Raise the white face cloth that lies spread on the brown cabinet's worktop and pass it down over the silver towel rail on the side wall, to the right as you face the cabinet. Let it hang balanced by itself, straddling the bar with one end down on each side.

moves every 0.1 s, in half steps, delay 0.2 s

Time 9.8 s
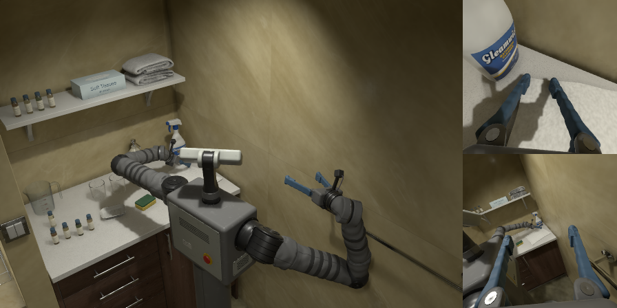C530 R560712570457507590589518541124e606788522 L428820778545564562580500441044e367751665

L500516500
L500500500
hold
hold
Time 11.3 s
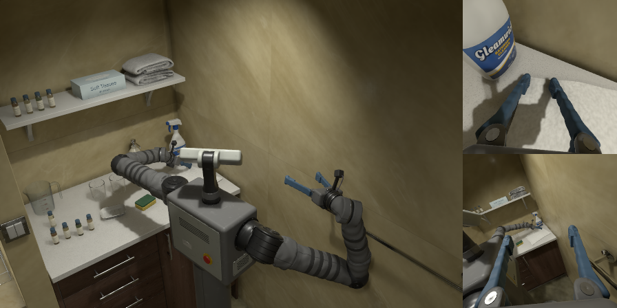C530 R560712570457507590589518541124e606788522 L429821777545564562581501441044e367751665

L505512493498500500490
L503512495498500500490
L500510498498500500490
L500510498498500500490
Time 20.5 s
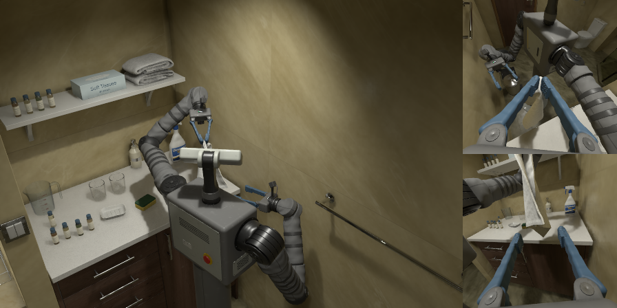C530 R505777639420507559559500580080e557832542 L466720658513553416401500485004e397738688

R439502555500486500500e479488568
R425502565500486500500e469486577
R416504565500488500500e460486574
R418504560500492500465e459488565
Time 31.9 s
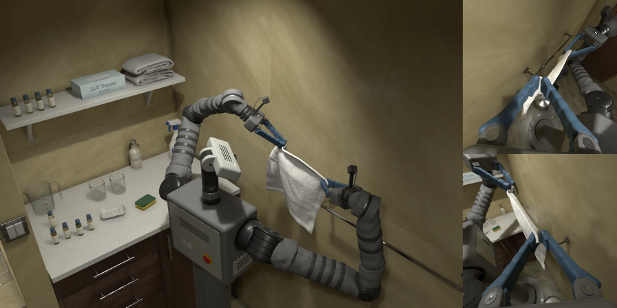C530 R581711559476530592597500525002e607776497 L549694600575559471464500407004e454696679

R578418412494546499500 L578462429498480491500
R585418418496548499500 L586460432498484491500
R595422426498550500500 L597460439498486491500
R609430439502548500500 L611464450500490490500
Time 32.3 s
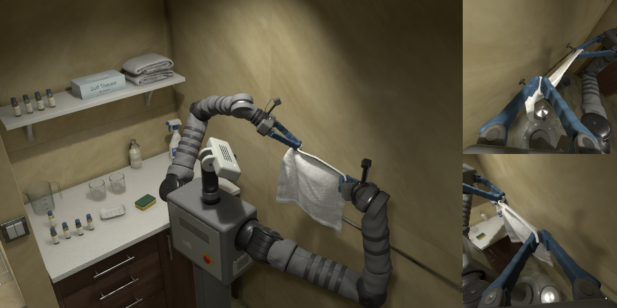C530 R593697544500534594600500501002e602760476 L561689587581555479475500403004e464686667

R622440454506546499500 L624470465498492489500
R634458473513540497500 L633480479499498487500
R640478486520534492500 L639490492497502483500
R639498499527530489500 L639504500497504477500
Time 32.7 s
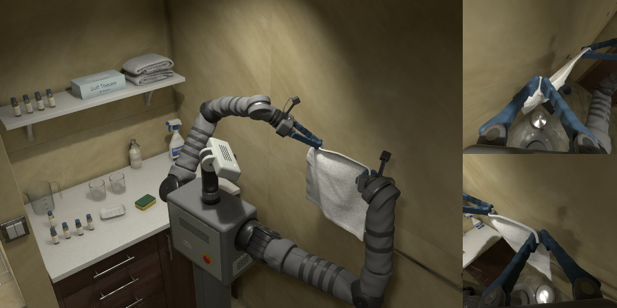C530 R611686534524534591597500475002e594747463 L580683578584551483480500402004e476680652

R633510501531526488500e553590579 L634514506494504470500
R610518503529520490500 L609518505494504470500
R580518500522514490500 L579516504495504474500
R545512499 L544512503497502483500
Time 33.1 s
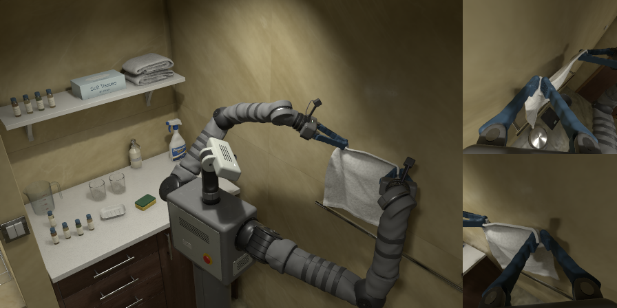C530 R634685533540519590592500460002e598754468 L602683576589540479477500403004e489686647

R521506498505506497500 L520506504
hold
hold
L501500504500500500500
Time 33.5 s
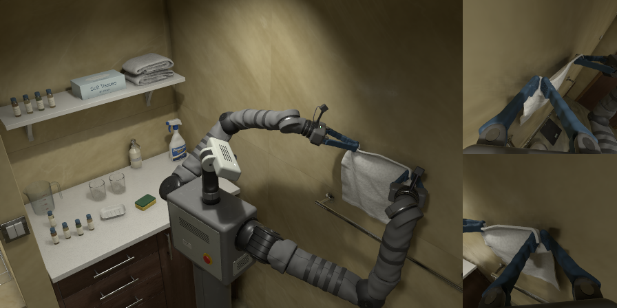C530 R642687533544511589590500455002e602763476 L610685576592531477476500403004e495692648

hold
hold
hold
hold
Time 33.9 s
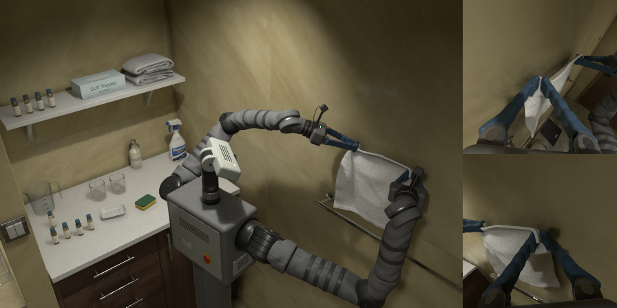C530 R642687533545511589589500455002e602763477 L610685577592531477476500403004e495693648

hold
hold
hold
hold
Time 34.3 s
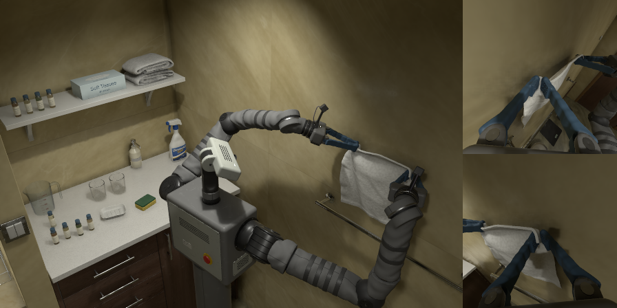C530 R642687533545511589589500455002e602763477 L610685577592531477476500403004e495693648

hold
hold
hold
hold
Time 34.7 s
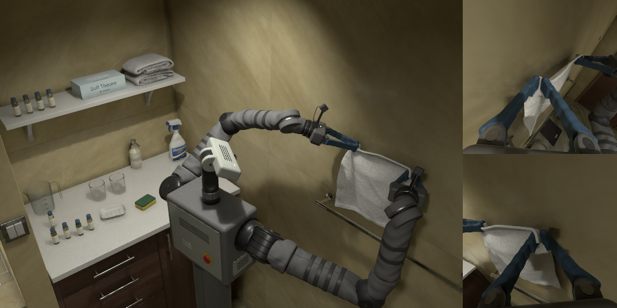C530 R642687533545511589589500455002e602763477 L610685577592531477476500403004e495693649

hold
hold
hold
hold
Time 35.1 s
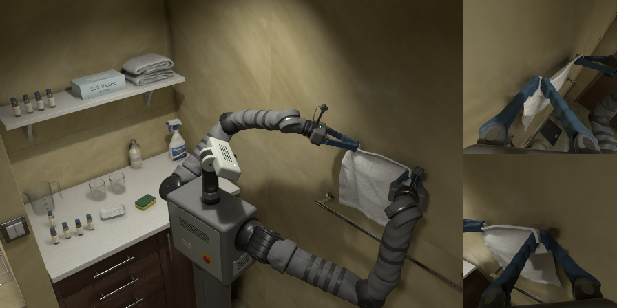C530 R642687533545511589589500455002e602763477 L610685577592531477476500403004e495693649

hold
hold
hold
hold
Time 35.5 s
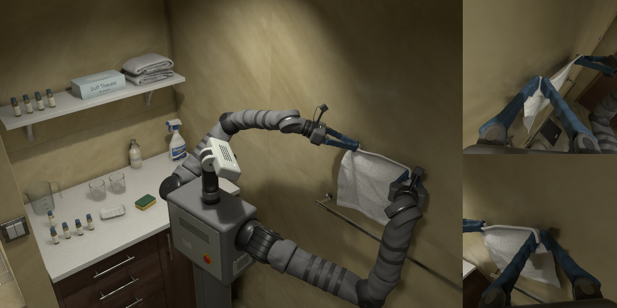C530 R642687533545511589589500455002e602763477 L610685577592531477476500403004e495693649

hold
hold
hold
hold
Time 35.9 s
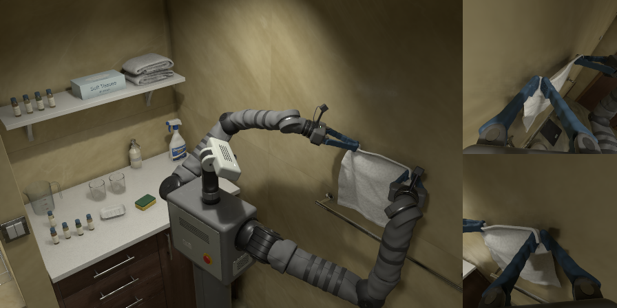C530 R642687533545511589589500455002e602763477 L610685577592531477476500403004e495693649

hold
hold
hold
hold
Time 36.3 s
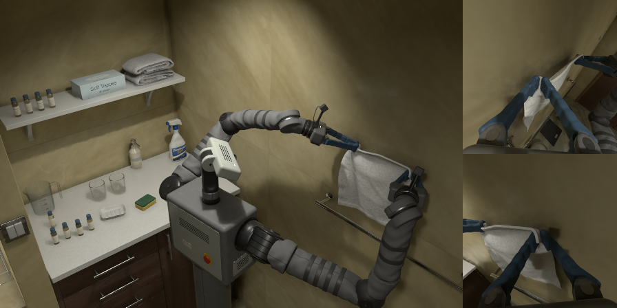C530 R642687533545511589589500455002e602763477 L610685577592531477476500403004e495693649

hold
hold
hold
hold
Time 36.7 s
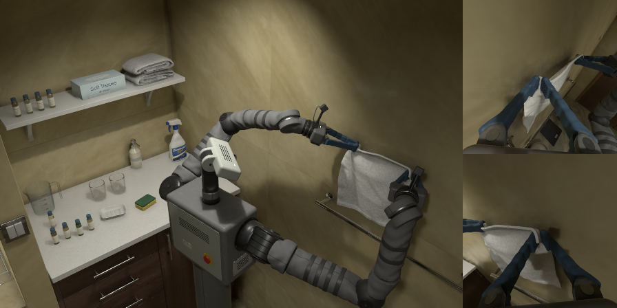C530 R642687533545511589589500455002e602763477 L610685577592531477476500403004e495693649

hold
hold
hold
hold
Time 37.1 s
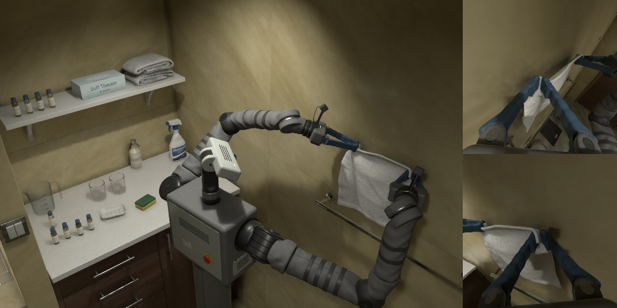C530 R642687533545511589589500455002e602763477 L610685577592531477476500403004e495693649

hold
hold
R500518500 L500524502
R500538500 L500550502
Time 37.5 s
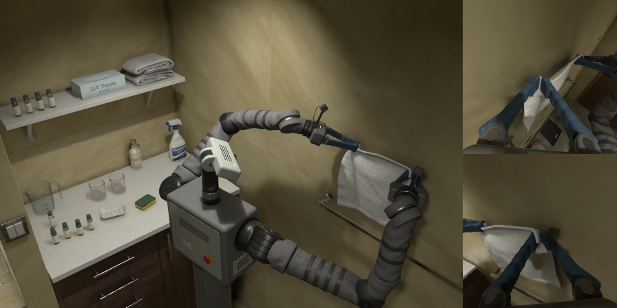C530 R642687533545511589589500455002e602763477 L610685577592531477476500403004e495693649

R500562500 L500580502
R500576500 L500598502
R498582500498500502500 L496606499502502502500
R498586500495498503500 L496610499
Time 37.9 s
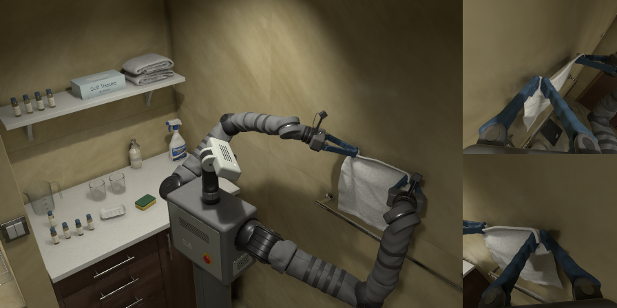C530 R642694533545510589589500455002e602768479 L610693577592531477476500403004e496695651

R496586497e482566517 L494610499501502504500
R495586495493498503500e479564512 L493610496501502506500
R489586492491498504500e474558505 L489608494501504506500
R484586488489496506500e471550492 L482606488502504509500
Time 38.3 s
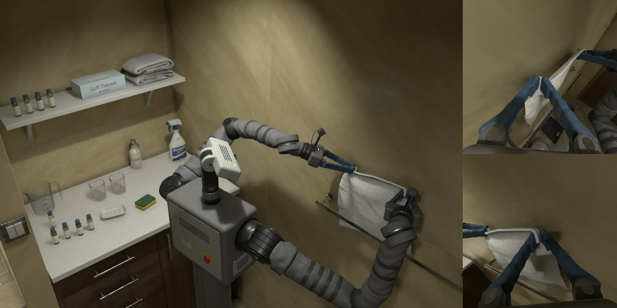C530 R642708533544511589590500456002e600781482 L610711577592532476475501403004e498703656

R470580477484492509500e467534473 L468598477503506513500
R456574466478490510500e464520456 L454588466505508517500
R438566452473488511500 L442572457506510520500
R428558446469486512500 L435558452508510522500
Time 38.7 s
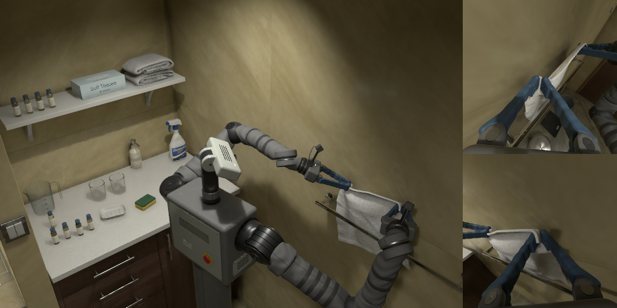C530 R639722531541519589591500459002e595791483 L607728574589536474472500404004e500710659

R424558443468484514500 L434552453510508522500
R426562444467484513500 L438552454510506522500e501470476
R433572449469484512500e438494424 L447558462508504522500
R442582457469484510500e428500426 L457566471508500522500
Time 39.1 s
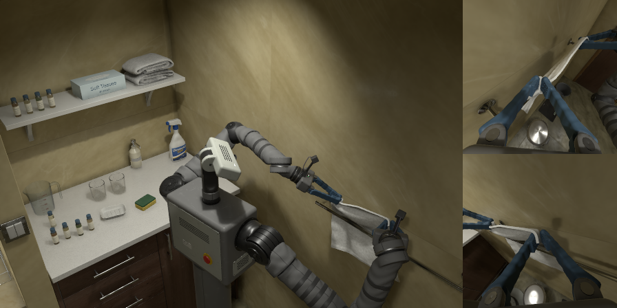C530 R627733523532535588594500465002e588791472 L596738566583547471467500406004e501709658

R454594466472484508500e422510433 L468572477506498520500
R466602477474486507500 L477576485507496518500
R482606488478488506500 L489578496505492513500
R498606500483490505500 L499580504504490511500
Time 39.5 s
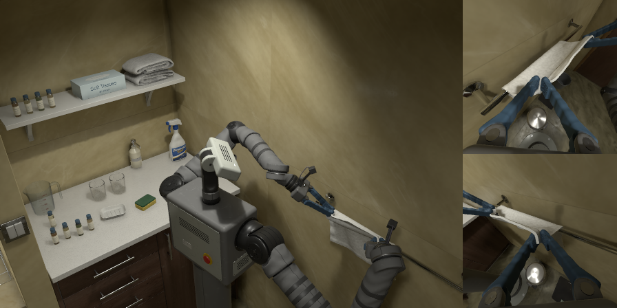C530 R618747516523551583596499473002e577791461 L590749561578557473467500406004e502706654

R514604511485492505500 L512576511502490509500
R526598522489492504500 L519572516503490507500
R530582525e483530513 L523560519501492504500
R526564522496496501500 L521546519502492502500
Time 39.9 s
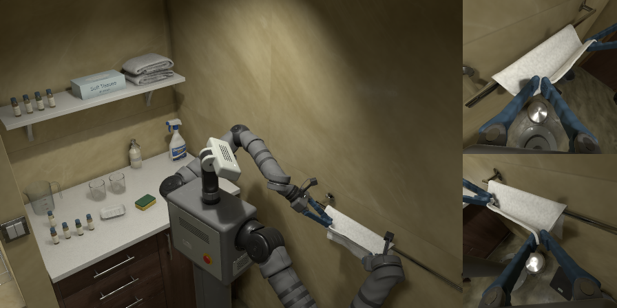C530 R618764516517560578598500479002e567797457 L590762562575562477471500404003e506709652

R517538516 L514526513
R509518508 L507512506
hold
hold
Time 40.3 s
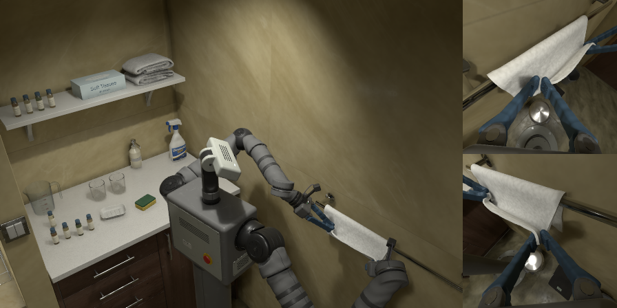C530 R622774520515562577598500481002e564801458 L593770564575563481475500403003e508713651

hold
hold
hold
hold
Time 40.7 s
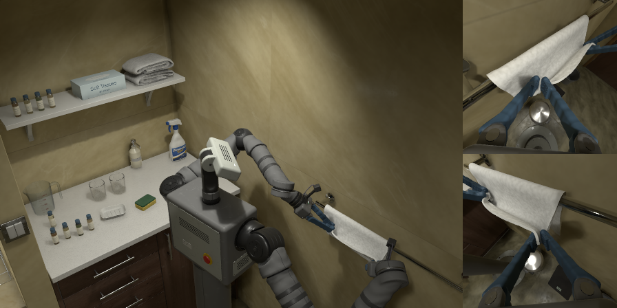C530 R622775520515562577598500481002e564802458 L593770564575563481475500403003e509714651

hold
hold
hold
hold
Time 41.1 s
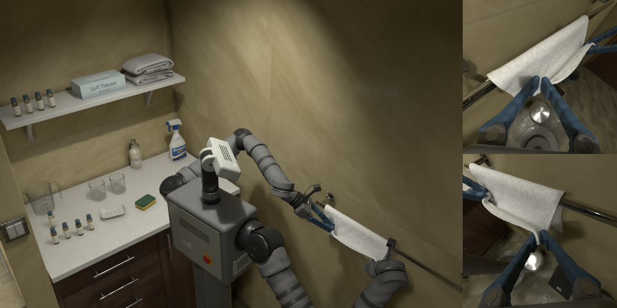C530 R622775520515562577598500481002e564802458 L593770564575563481475500403003e509714651

hold
hold
hold
hold
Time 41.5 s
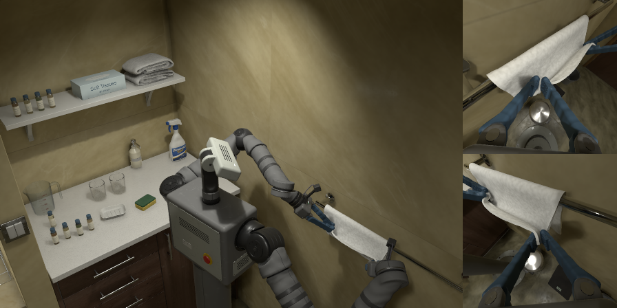C530 R622775520515562577598500481002e564802458 L593770564575563481475500403003e508714651

hold
hold
hold
hold
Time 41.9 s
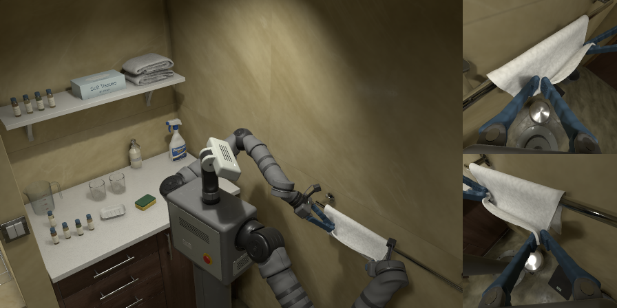C530 R622775520515562577598500481002e564802458 L593770564575563481475500403003e508714651

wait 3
R500500500500500500524 L498500500500498500523
R498498498500500500540 L498500500500500500540
R499498496500500500540 L496498499500500500540
R497496493500500500540 L494498501500500500540
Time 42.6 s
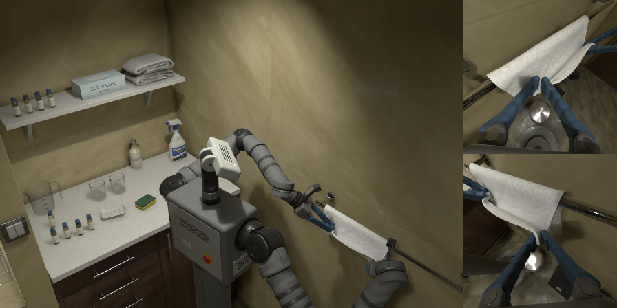C530 R622775520515562577598500481002e564802458 L593770564575563481475500403004e508713651

R494494489500500500528 L490494500500500500540
R490488480 L482490498500500500535
R483478464 L468482495
R474468448 L453476492
